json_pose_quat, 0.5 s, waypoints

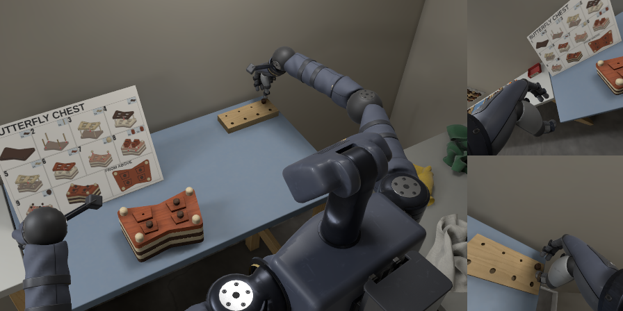R 765 -389 87, 0 0 -100, 97 -24 0, 31, tips 15 24 125, 24 70 126, 6 70 125, -10 40 66, -21 39 60. L 420 450 252, 0 0 -100, -100 -10 0, 50, tips 15 -14 124, 23 -79 126, 6 -80 125, -10 -41 66, -21 -39 59. Base. Camera -297 500 1147, 57 -42 -71, -58 -81 1
{"right": {"position": [0.765, -0.389, 0.087], "rotation": [0.000, -0.788, -0.615, 0.000], "gripper": 0.031, "thumb": [0.015, 0.024, 0.125], "index": [0.024, 0.070, 0.126], "middle": [0.006, 0.070, 0.125], "ring": [-0.010, 0.040, 0.066], "little": [-0.021, 0.039, 0.060]}, "left": {"position": [0.420, 0.450, 0.252], "rotation": [0.000, 0.741, -0.671, 0.000], "gripper": 0.050, "thumb": [0.015, -0.014, 0.124], "index": [0.023, -0.079, 0.126], "middle": [0.006, -0.080, 0.125], "ring": [-0.010, -0.041, 0.066], "little": [-0.021, -0.039, 0.059]}, "base": [0.000, 0.000, 0.000]}

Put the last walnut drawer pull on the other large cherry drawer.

{"right": {"position": [0.772, -0.404, 0.071], "rotation": [-0.003, -0.792, -0.610, -0.001], "thumb": [0.015, 0.023, 0.124], "middle": [0.007, 0.070, 0.126], "little": [-0.021, 0.039, 0.059]}, "left": {"rotation": [0.000, 0.741, -0.672, 0.000], "thumb": [0.015, -0.015, 0.124], "little": [-0.021, -0.040, 0.059]}}
